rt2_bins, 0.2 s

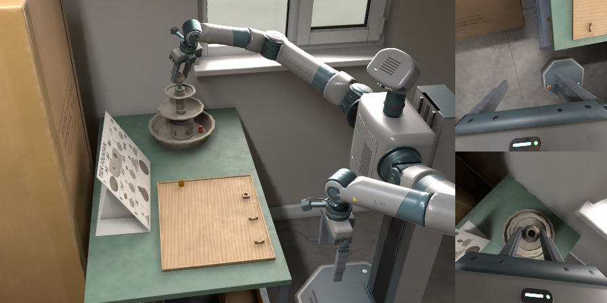R 715 -620 298, 23 -33 -92, -82 -57 0, 48. L 346 391 234, 0 0 -100, 0 -100 0, 128. Base. Camera 757 1366 1321, -10 -81 -58, -99 12 0

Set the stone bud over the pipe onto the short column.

0 128 127 118 128 128 128 180 128 128 128 128 128 128 0 128 128 128
